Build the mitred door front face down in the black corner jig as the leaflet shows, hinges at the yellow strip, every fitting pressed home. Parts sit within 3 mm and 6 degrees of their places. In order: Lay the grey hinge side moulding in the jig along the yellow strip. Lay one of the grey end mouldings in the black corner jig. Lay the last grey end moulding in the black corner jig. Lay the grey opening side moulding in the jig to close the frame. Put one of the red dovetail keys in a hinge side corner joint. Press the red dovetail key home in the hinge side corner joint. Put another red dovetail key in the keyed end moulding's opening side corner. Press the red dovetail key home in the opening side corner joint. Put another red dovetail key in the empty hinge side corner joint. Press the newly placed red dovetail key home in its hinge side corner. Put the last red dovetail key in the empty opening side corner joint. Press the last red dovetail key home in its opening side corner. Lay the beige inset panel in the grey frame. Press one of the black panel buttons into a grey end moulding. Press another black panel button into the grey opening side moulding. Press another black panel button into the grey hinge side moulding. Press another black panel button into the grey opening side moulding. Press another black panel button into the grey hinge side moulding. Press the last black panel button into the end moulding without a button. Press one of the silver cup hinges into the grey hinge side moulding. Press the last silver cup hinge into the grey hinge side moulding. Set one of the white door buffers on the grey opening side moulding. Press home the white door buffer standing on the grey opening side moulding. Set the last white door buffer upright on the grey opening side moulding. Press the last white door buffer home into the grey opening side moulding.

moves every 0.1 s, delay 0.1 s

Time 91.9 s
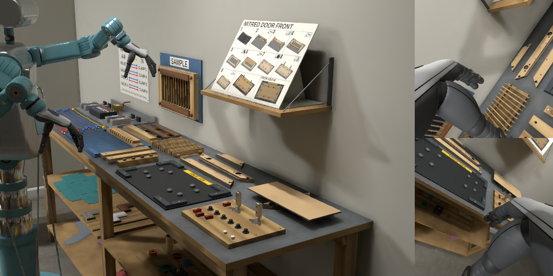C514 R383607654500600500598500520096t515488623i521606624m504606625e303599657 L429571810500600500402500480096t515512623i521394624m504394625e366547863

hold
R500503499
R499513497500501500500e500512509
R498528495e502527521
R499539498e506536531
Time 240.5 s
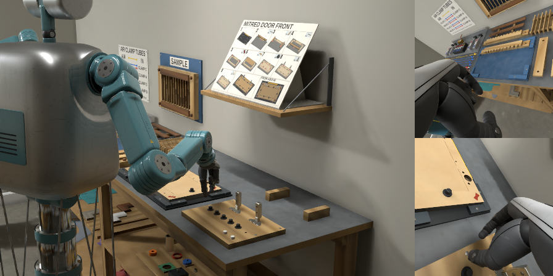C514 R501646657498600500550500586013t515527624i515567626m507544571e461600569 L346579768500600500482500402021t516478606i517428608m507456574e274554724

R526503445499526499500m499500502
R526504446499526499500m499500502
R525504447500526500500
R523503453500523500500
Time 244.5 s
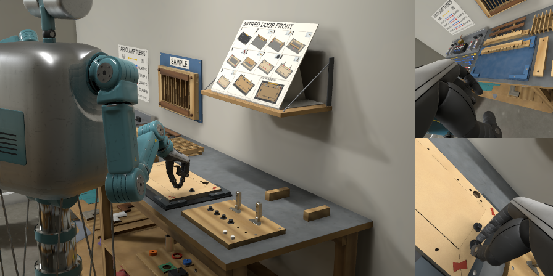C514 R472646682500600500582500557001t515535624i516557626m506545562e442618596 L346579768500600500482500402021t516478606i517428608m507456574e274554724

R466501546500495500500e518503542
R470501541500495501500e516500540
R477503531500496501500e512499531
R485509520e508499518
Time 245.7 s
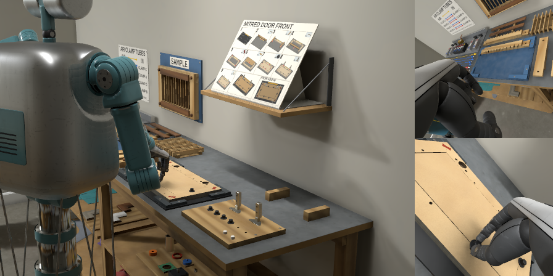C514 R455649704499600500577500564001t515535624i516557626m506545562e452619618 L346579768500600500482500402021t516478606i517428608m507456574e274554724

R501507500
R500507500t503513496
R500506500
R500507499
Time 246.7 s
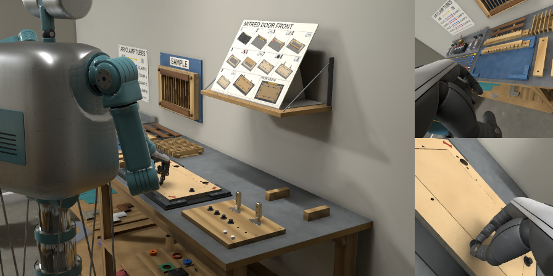C514 R455653704499600502577499564001t516535624i516557625m506545562e451619616 L346579768500600500482500402021t516478606i517428608m507456574e274554724

R500498499t501500500i500499500
R500491500t500499500i500501500
R501483498t500498500i500501500
R508480489500504500500t500498500i500502500
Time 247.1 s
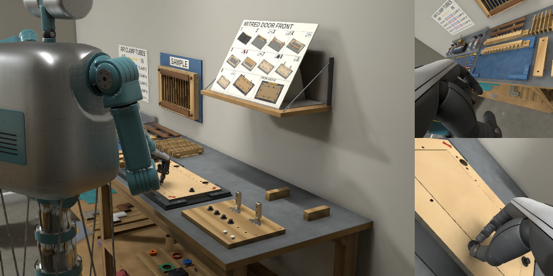C514 R455650704498600501577500564002t516534624i516557626m506545562e451619617 L346579768500600500482500402021t516478606i517428608m507456574e274554724

R517484478499509500500t499493500i499508500m500500502
R527492464499514500500i499509500m500499507e508498475
R534498454500517500500m500499505e509495464
R538502450500518500500m500499508e507493459
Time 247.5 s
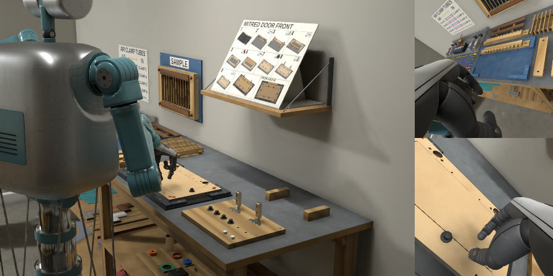C514 R464645693498600501585501552011t515528624i516565626m506544566e453618612 L346579768500600500482500402021t516478606i517428608m507456574e274554724

R539502449499519499500t500499500e505491460
R539503449499520499500m500500505e504490462
R538503449499520500500
R538503449499519500500m500500502
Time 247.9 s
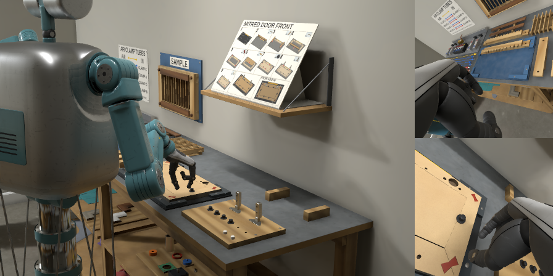C514 R480646671499600501596501527013t515527624i515567626m506543573e456615594 L346579768500600500482500402021t516478606i517428608m507456574e274554724

R538502449499519499500
R538502449499519499500e499485470
R539502449499520499500e499485473
R539502450499520499500e497487477
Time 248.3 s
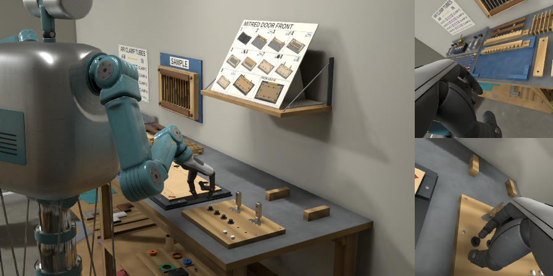C514 R496647650499600501600501499013t515527624i515567626m506543574e455609580 L346579768500600500482500402021t516478606i517428608m507456574e274554724

R537502451499519499500e496489481
R533502455499517500500
R529503461499514500500
R521507473499510499500
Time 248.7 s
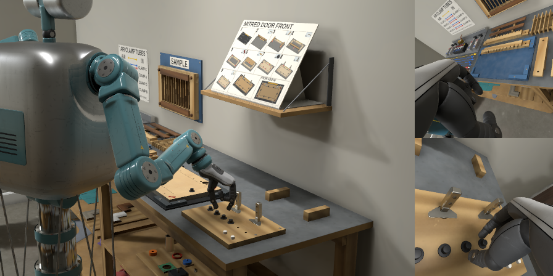C514 R511647630499600501596501473013t515527624i515567626m506543574e454604572 L346579768500600500482500402021t516478606i517428608m507456574e274554724

R512511484499506499500
R505508493500503499500
R502503498
hold
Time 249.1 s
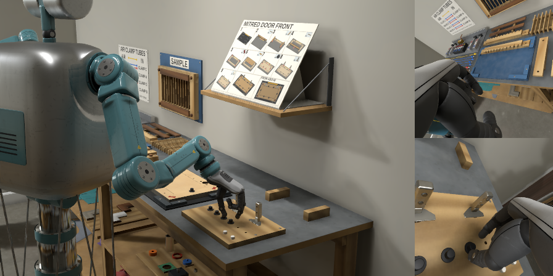C514 R516651624500600501594500466013t515527624i515567626m506543574e453603570 L346579768500600500482500402021t516478606i517428608m507456574e274554724

hold
hold
R499508501t500505500i500494500
R499514501499500501500
R499511501i500494500
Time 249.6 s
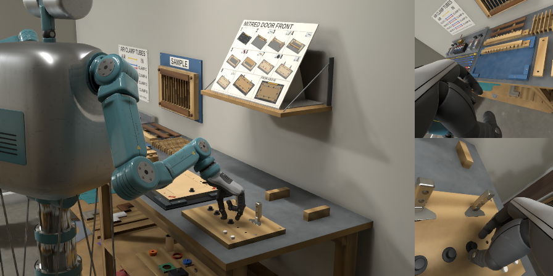C514 R516653624500600500594500466010t515529624i515565626m506543574e452604570 L346579768500600500482500402021t516478606i517428608m507456574e274554724

R500504501t500504500i501494500
Rt500504500i501494500
Rt500504500i501493500
Rt500504500i500497499
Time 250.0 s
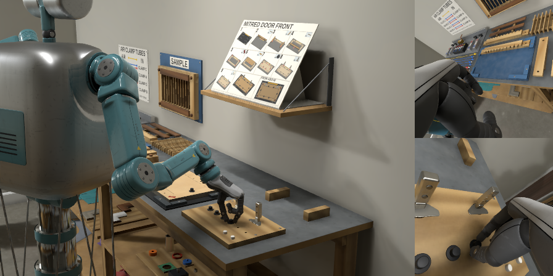C514 R516654624500600500594500466003t515534624i516559626m506543574e452604571 L346579768500600500482500402021t516478606i517428608m507456574e274554724

Rt500502499i500495498
Rt500507497i501490496m500500498
Rt501512496i502486495m500500497
Rt501513496i502486495
